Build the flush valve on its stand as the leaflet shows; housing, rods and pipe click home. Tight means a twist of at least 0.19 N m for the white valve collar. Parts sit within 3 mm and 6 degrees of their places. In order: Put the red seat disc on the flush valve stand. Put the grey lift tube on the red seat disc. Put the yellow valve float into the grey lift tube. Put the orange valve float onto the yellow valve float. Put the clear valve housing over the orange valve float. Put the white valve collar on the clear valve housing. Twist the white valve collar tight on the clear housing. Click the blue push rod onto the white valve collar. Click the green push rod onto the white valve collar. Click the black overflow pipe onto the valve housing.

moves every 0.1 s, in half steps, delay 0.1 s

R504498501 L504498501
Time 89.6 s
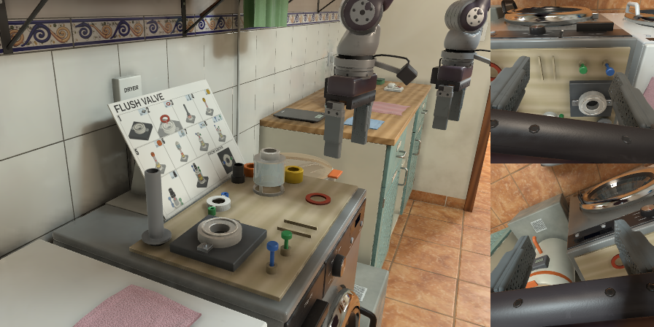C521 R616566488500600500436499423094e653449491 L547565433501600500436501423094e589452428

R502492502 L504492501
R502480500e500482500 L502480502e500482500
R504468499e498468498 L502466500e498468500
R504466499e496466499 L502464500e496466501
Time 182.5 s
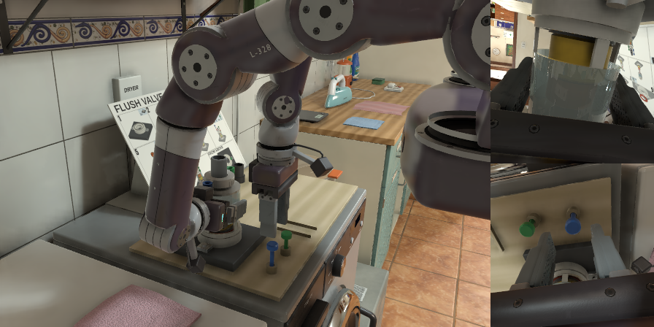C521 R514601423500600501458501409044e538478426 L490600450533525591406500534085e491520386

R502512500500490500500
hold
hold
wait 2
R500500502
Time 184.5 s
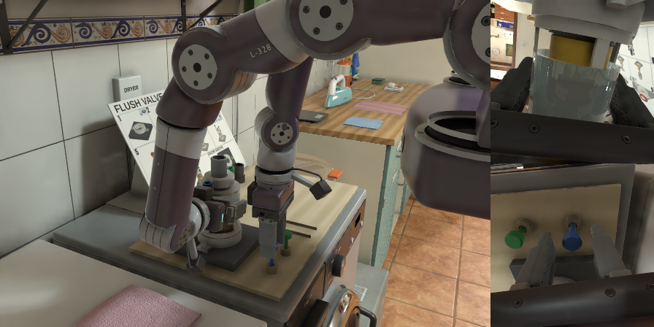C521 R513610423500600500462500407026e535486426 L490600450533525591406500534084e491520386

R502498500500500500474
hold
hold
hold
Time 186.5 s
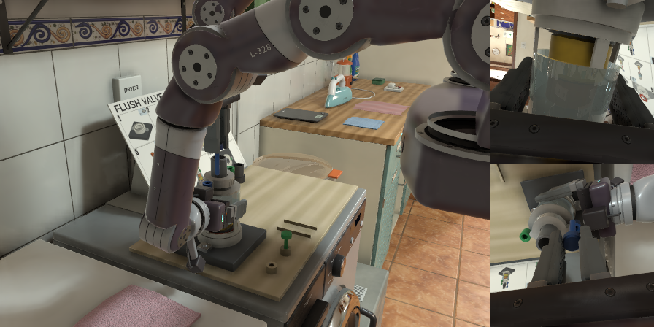C521 R484565436501600500453500411020e539466436 L490600450533525591406500534084e491520386

R484508508
hold
hold
hold
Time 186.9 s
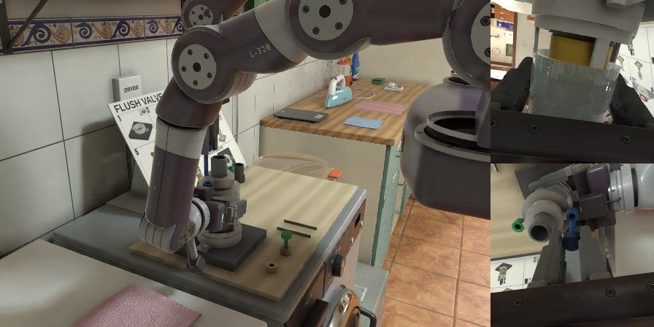C521 R482567437500600501453500412020e538467436 L490600450533525591406500534084e491520386

hold
R504500500
R504508500
R504514500
R502518500
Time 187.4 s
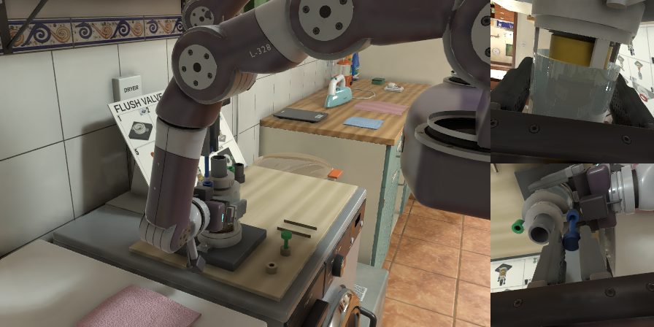C521 R482568436500600501453501412020e538468436 L490600450533525591406500534084e491520386

R502518500
R502518500
R502518500
R502518500
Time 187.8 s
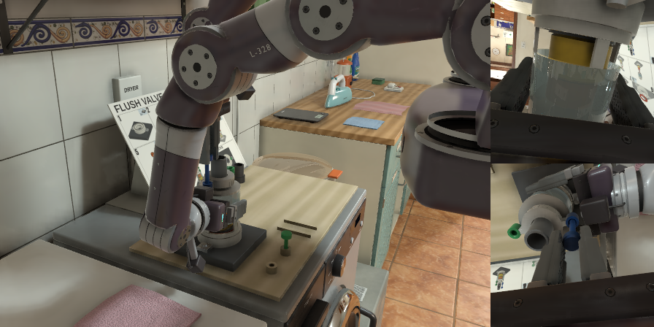C521 R482572436500600501453501412020e536471436 L490600450533525591406500534084e491520386

R502518500
R502520500
R502526500
hold
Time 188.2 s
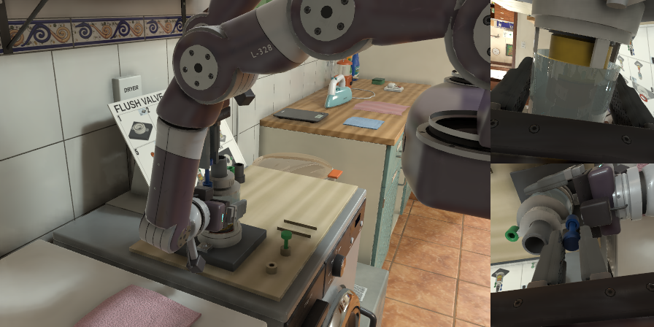C521 R482573436500600501453501412020e536472436 L490600450533525591406500534084e491521386

hold
hold
R502516500
R502508500
R502502500
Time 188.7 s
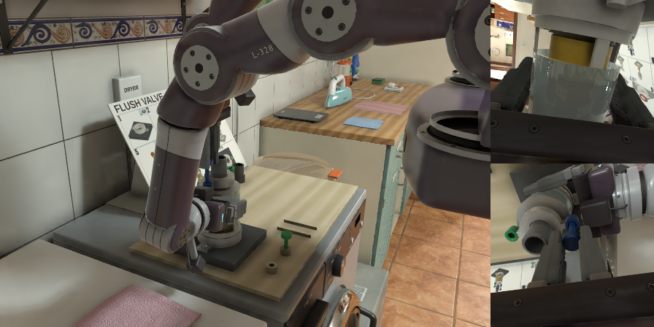C521 R482573436499600501453500412020e536472436 L490600450533525591406500534084e491521386

R502496500
hold
hold
R502494500500500498510
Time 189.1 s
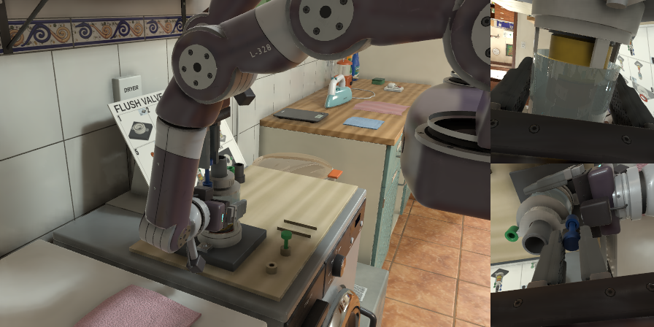C521 R482573436499600501453500412020e536471436 L490600450533525591406500534084e491520386

R502494500500500498509
hold
hold
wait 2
R508474502
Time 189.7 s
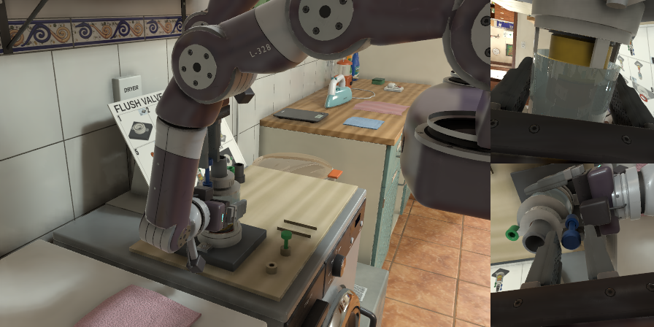C521 R482573436500600501453501412029e536471436 L490600450533525591406500534084e491520386

R518452502500502500515
R548468502
R578506504500500500500
R592538504
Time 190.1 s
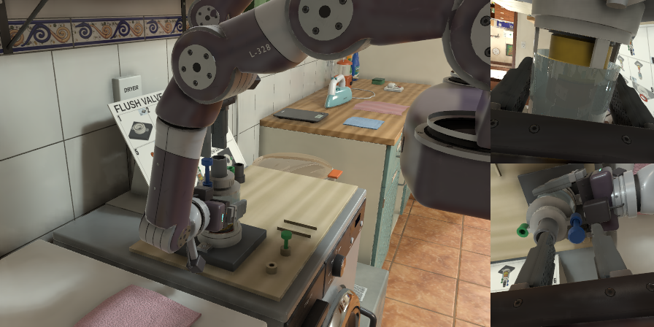C521 R489567436500600501452501412044e542463436 L490600450533525591406500534084e491520386

R594554504
R592562504
R588566504498500500500
R580574504
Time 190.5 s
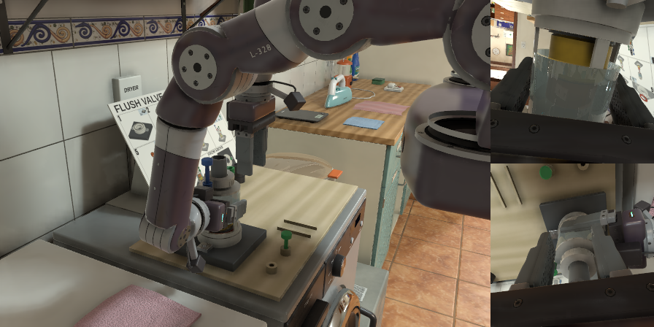C521 R508579437500600501453501412044e545463437 L490600450533525591406500534084e491520386

R568582502e474542504 Le498504500
R550588502
R532588500
R518570500
